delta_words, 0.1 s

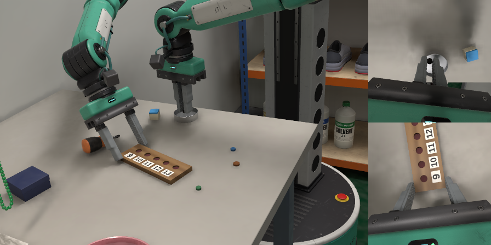R -162 446 798, 36 87 -34, -69 1 -72, 59. L -41 423 934, 0 100 -1, -77 1 63, 11. Camera 463, -4 45 89, 100 10 0

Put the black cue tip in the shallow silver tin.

R right 0 tipaway 0 close 10 L away 21 tipaway 0 close 3
